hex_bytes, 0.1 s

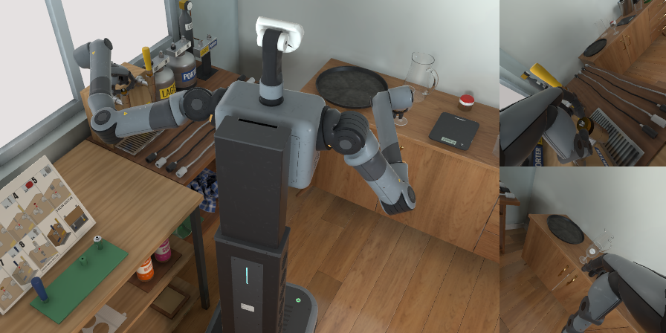R 509 1184 1489, 0 100 0, 32 0 95, 96, tips 17 -13 122, 29 106 123, 6 107 125, -18 107 121. L -486 1117 1611, 0 100 0, -69 0 -72, 10, tips 17 -27 107, 25 -63 108, 6 -45 64, -13 -42 57. Base. Camera 1395, 0 68 73, 100 1 0

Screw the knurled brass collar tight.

8008008008008008000008008008008008008008008008008008008007FF7F78027F87FFA0FFFF800800800800800800800800800800800800800800800
